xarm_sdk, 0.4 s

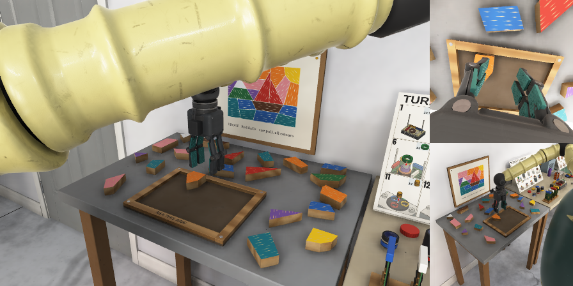R 667 -198 82, 0 -1 -100, -19 -98 0, 58. Base. Camera 0 -597 455, 81 45 -38, 49 -87 -1
arm.set_servo_cartesian([667.1, -198.2, 82.4, 179.7, -0.3, -10.9])
arm.set_gripper_position(442)
base.move(0.0, 0.0, 0.0)

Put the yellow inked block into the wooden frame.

arm.set_servo_cartesian([636.9, -312.3, 84.4, 179.7, -0.3, -36.6])
arm.set_gripper_position(480)
base.move(0.2, 0.0, 0.0)
